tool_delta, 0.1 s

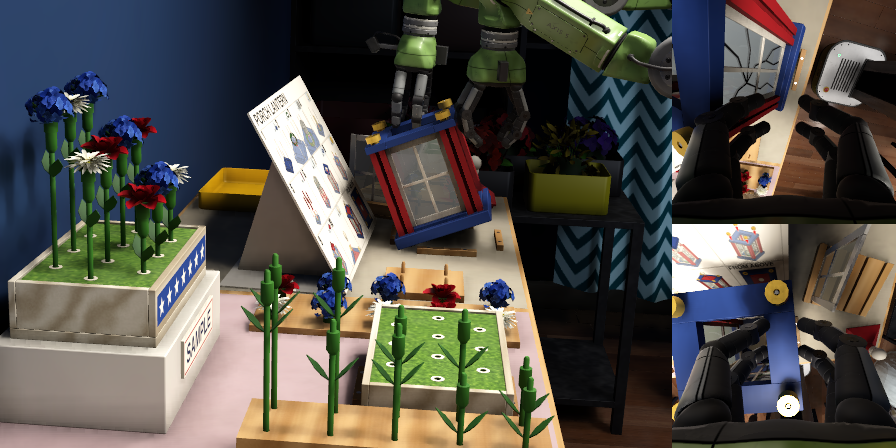R 140 337 1956, -7 100 1, 21 0 98, 30, tips 19 -23 147, 18 23 147, -18 24 147, -18 -26 147. L 269 342 1840, -1 100 7, 99 0 10, 37, tips 18 23 146, 18 -30 147, -18 -24 146, -18 23 147. Base. Camera 537, 1 26 96, 100 -3 0

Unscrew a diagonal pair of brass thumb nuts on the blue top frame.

R501500501500500500499t500500500i500500500m500499500r500505499 L500498500499500499502t500500500i500499500m500501500r500500500 B500500500
